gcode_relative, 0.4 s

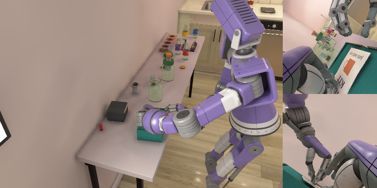R 376 25 111, 87 2 -50, 50 6 86, 22, tips 15 28 124, 21 65 125, 4 65 125, -12 66 122. L 496 32 94, 26 -43 -86, 27 89 -37, 0, tips 13 -45 122, 22 -52 126, 4 -52 126, -13 -51 122. Base. Camera 309 1124 1023, 16 -81 -57, -98 -18 -2

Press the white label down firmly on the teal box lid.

T1 G91 G1 X6.6 Y-23.1 Z5.8 A-0.4 B5.4 C4.5 S18.6
T1 M100 (thumb) 0.3 4.7 -1.0
T1 M100 (index) 0.0 -1.1 0.0
T1 M100 (middle) 0.0 -1.1 0.0
T1 M100 (ring) 0.0 -4.2 0.1
T2 M100 (thumb) 1.2 -7.6 -2.9
T2 M100 (index) -0.8 4.4 -2.7
T2 M100 (middle) -0.1 1.4 -1.9
